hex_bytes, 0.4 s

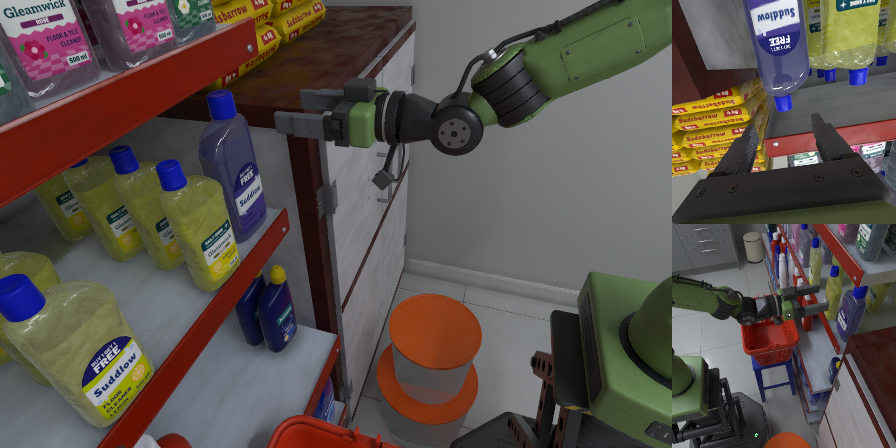R -71 222 555, -94 0 35, -35 0 -94, 74. Camera 816, -4 61 79, 100 7 0

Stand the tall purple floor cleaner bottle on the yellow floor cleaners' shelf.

done
